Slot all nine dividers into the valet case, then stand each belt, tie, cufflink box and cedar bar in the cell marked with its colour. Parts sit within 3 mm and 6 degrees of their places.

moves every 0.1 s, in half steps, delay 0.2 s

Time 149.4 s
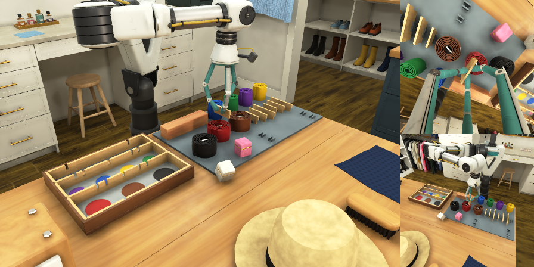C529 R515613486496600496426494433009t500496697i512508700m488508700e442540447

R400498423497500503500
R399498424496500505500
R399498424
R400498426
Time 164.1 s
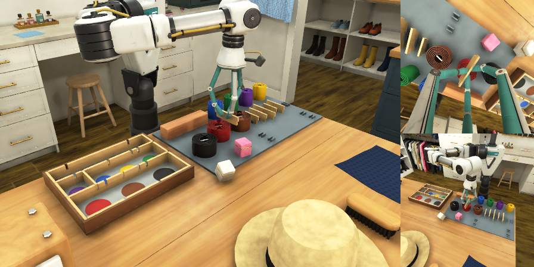C529 R519613476495600496425494434009t500497698i512508699m488508700e440547446

R405496411
R405496411497500503500
R406498410497500503500
R406498410496500505500
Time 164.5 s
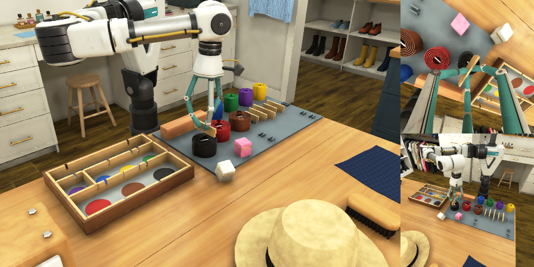C529 R501613459493600494426491434009t500497698i512508699m488508700e420548443

R404496408
R404496408496500505500
R404496408
R406498410497500503500
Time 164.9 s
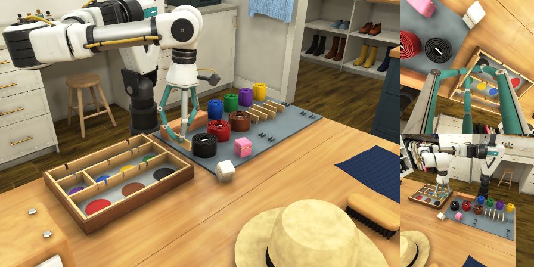C529 R484613441492599493426489434009t500497698i512508699m488508700e402550444

R405498411497500503500
R405500411496500505500
R408504414
R416510420
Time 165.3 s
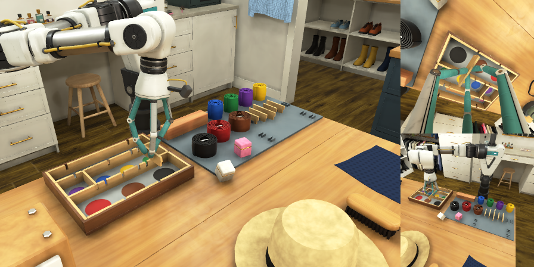C529 R467613424490599492426487434009t500497698i512508699m488508700e388552447

R436520439
R461528463497500500500
R481522485
hold
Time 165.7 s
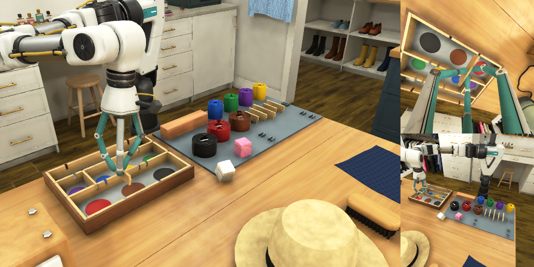C529 R452615409489599491426486434009t500497698i512508699m488508700e379554451

R499500502
hold
hold
hold
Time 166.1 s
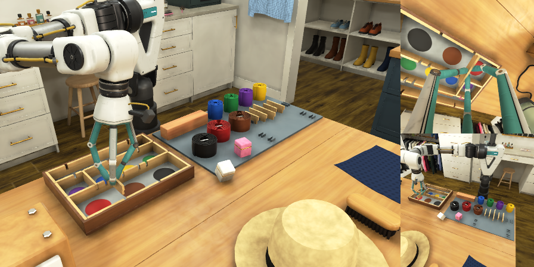C529 R450618406489599490426485434009t500497698i512508699m488508700e378554451

hold
R501498506499498502500
R502504504496496505500
R503508505493496505500
R502510507
R499508507494500498500
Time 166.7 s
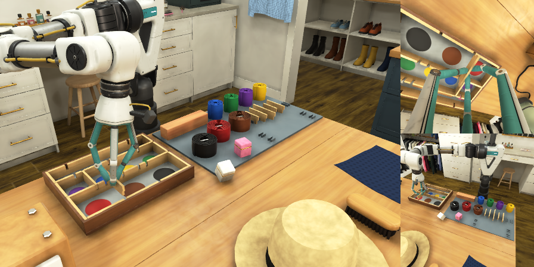C529 R450619406487599489427483433009t500497698i512508699m488508700e378554451

R496508505494500495500
R497508503
R499510502497500497500
R502510501
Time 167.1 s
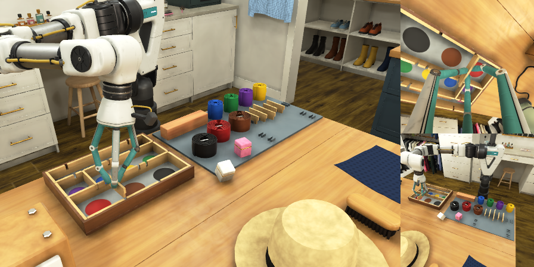C529 R450621406488598485428481434009t500497698i512508699m488508700e377555452

R500510503
R499508504
R496506507
R496504507502500501500
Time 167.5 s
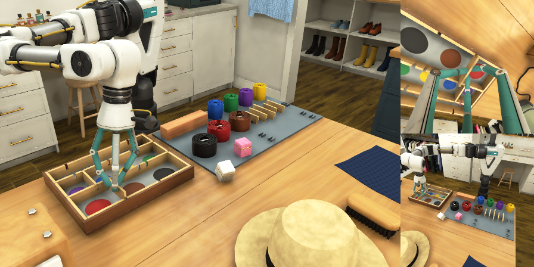C529 R450623406489598484427481434009t500497698i512508699m488508700e376555452

R500504503508500506500
R503506500511500509500
R504508498
R503510500
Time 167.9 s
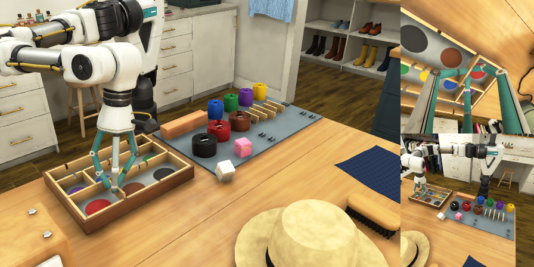C529 R450625407487598487428481433009t500497698i512508699m488508700e376555452

R500510503
R500510503
R500508503
R499506502
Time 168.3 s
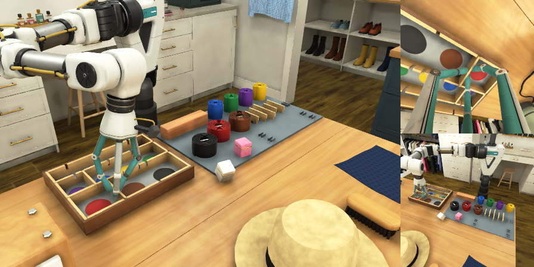C529 R450627406485598489428482433009t500497698i512508699m488508700e379555450

Rt500509497i500497500m501498499
R499504502t500514495i499496500m502496499
Rt500515495i499493501m502494499
Rt500516494i498488500m504490498
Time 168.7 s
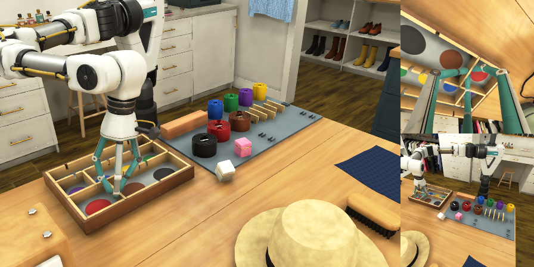C529 R450628406485598489428481433010t500497697i512510700m488510700e380555450

Rt500517493i497484498m504485497
R497502500t500510496i497492498m503492498
Rt500502499i500499499m500499500
R497500500t500499500i501501499m499501500
R497498500t500499500i502501500m498501500
Rt500499500i503501500m497501500
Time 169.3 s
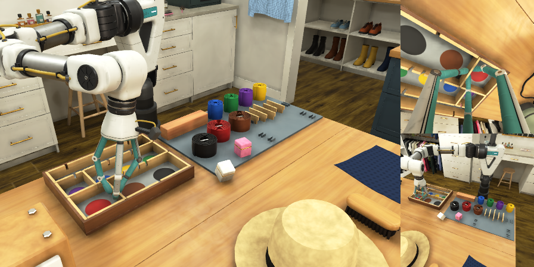C529 R451628407485598489428481433010t500498697i512511701m488511700e380555450

R497494503t500498500i503501500m497501500
R499486504t500489500i505501499m495502499
R502466507t500486501i502499499m498499499
R514448517t500489501i500497499m500497499
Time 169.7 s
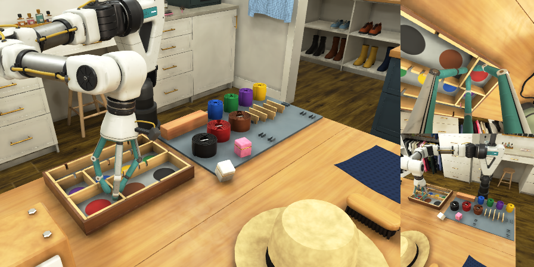C529 R450628406485598489428481433018t500494698i515513701m484513700e379555450

R539438540501500498500t500497501m502496500
R562444566
R581458585501500498500i499499500
R590474595503500497500
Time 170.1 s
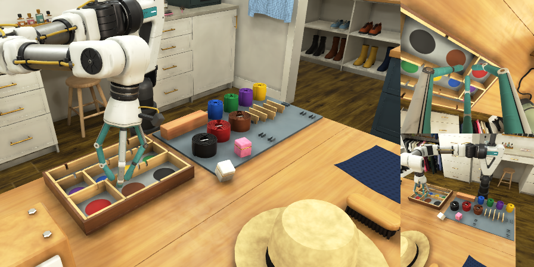C529 R454620410485598489428482433025t500482699i516510700m484510699e381555450

R593486598
R593494598504500495500
R593498598
R593498598504500495500e574472483
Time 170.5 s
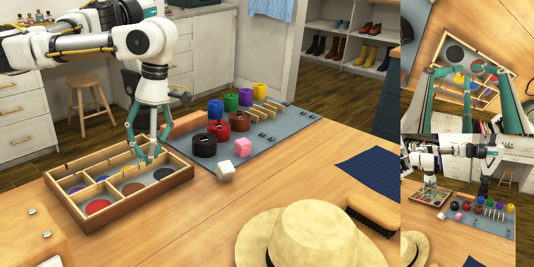C529 R470616427487599490428484433023t500482699i515509700m484509699e391554446

R593498598504500495500
R592496596504502495500
R593496598504502495500
R593498598
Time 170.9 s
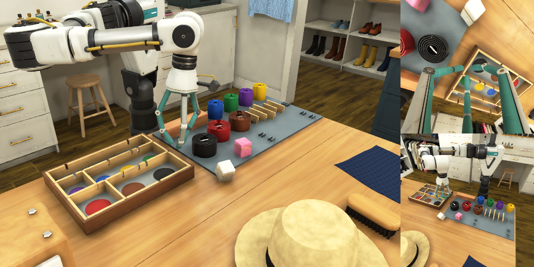C529 R487616444489599492427487433023t500482699i515509700m484509699e405550443

R593498598504500495500
R593498598
R592498599504500495500e598496510
R593498598502500494500e598492516
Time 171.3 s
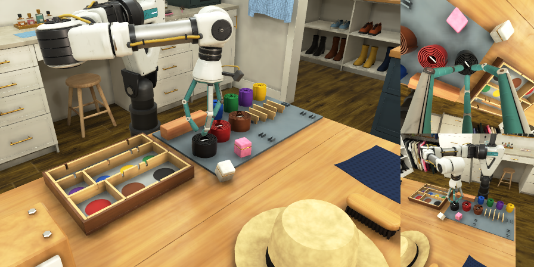C529 R504616461491599494427489433023t500482699i515509700m484509699e423549443

R593498598502502494500
R592498596
R592498596504500495500
R593496598504500495500
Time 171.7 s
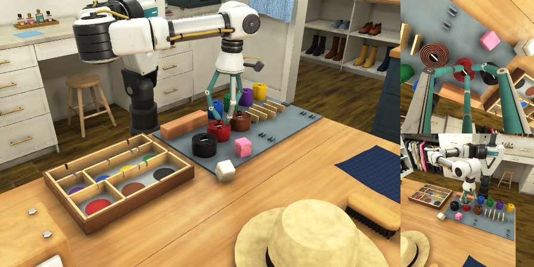C529 R519616477493600495426492433023t500482699i515509700m484509699e442547446

R593496598502500494500
R592498599502500494500
R593500598502500494500
R592500596e590496561
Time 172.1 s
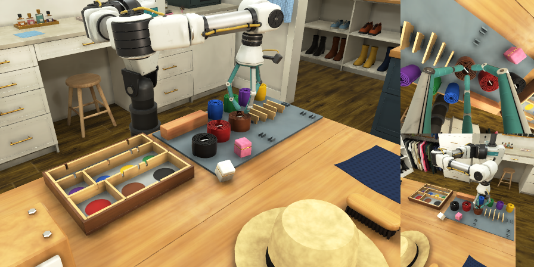C529 R538616496496600497426495433023t500482699i515509700m484509699e462547454

R592498596502500494500
R590500595
R587506592502500494500
R576514581
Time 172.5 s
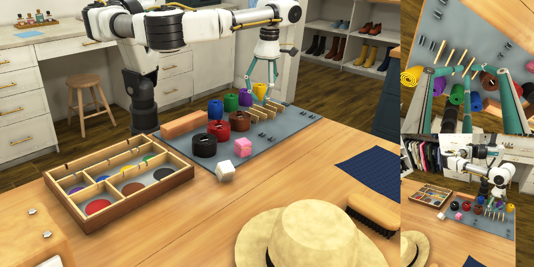C529 R555616514498600499426498433023t500482699i515509700m484509699e479547465

R555526559
R532528537
R513520516
hold
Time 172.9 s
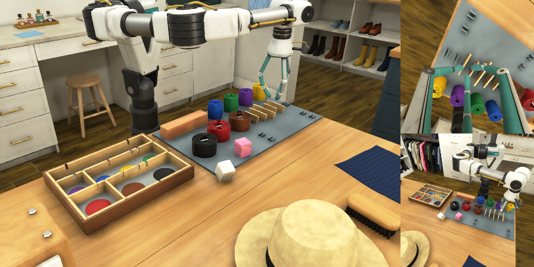C529 R568619527499600500426499433023t500482699i515509700m484509699e492548478

hold
hold
hold
hold
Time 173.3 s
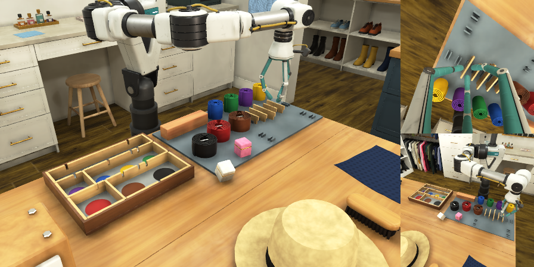C529 R569621528500600500426500433023t500482699i515509700m484509699e494550480

hold
R499512504
R499526504
R499534504
R500532503
R499520502
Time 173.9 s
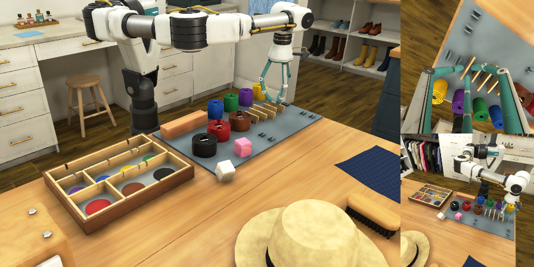C529 R569624528500600500426500433023t500482699i515509700m484509699e494551480

hold
R499500502
hold
hold
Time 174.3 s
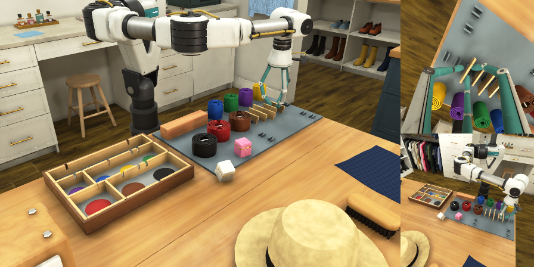C529 R569628528500600500426500433023t500482699i515509700m484509699e494553480

hold
Rt500509501i496497500m504498500
Rt500513498
Rt500514497
Rt500514496
Rt500515495i498498499m502497500
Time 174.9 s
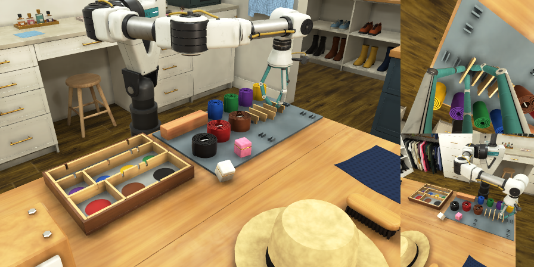C529 R569628528500600500426500433013t500491699i513507700m487508699e494553480

Rt500516494i498495498m503494499
Rt500517493i497491498m504491499
Rt500518492i496488497m505487498
Rt500519491i496485496m505484496
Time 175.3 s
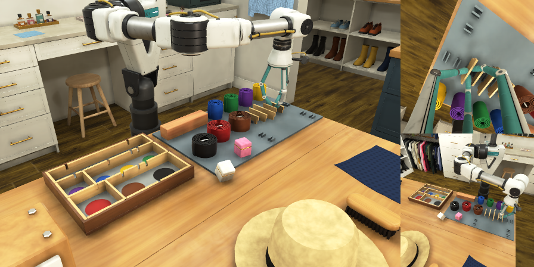C529 R569628528500600500426500433010t500497698i512510700m488510700e494553480

Ri495482495m506482494
hold
hold
Rt500512497i499496500m500496499
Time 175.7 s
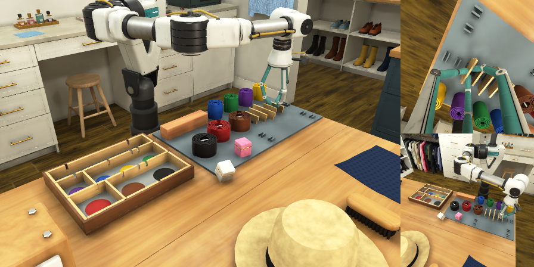C529 R569628528500600500426500433009t500497697i512509700m488509700e494553480

R499494504t500515495i498494499m500495498
R499476504t500516494i498492499m501493498
R496456502t500519492i497488498m502489498
R482434490t500519491i496484497m503485497
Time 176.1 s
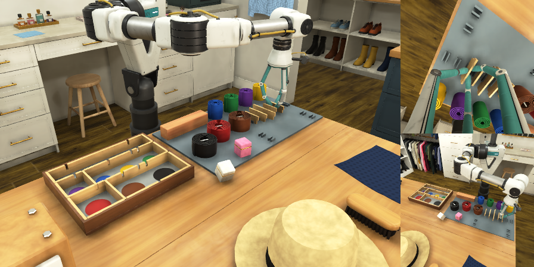C529 R569628528500600500426500433010t500497698i512510700m488510700e494553480

R464426475i495481495m504481496
R437438453499502502500
R414460437499502504500
R402480427498500506500
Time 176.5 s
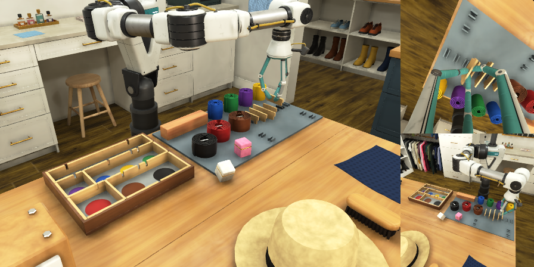C529 R566618526500600500426500433009t500498698i512510701m488510700e491548477

R399490424
R398494426496500505500
R398496426496500505500
R398498426496500505500
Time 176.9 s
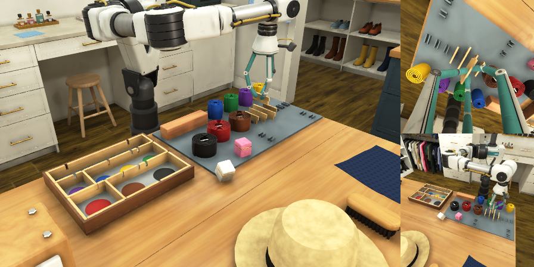C529 R550613513499600499426498433009t500497698i512509700m488509700e478546464

R398498426496500505500e400500449
R398498426498500506500e396500453
R399498427498500506500e394502459
R399498424498500506500e387502464
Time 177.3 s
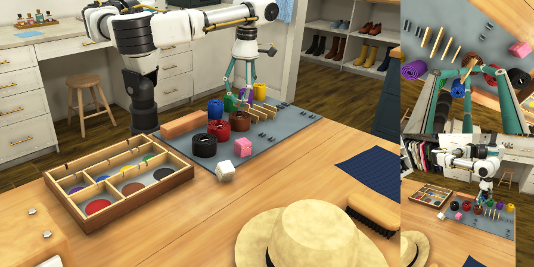C529 R532613499497600497426495433009t500497698i512509700m488509700e460546453

R399498424496500505500e385506470
R398498426496500505500e383506476
R399500427496500505500
R400498426496500505500
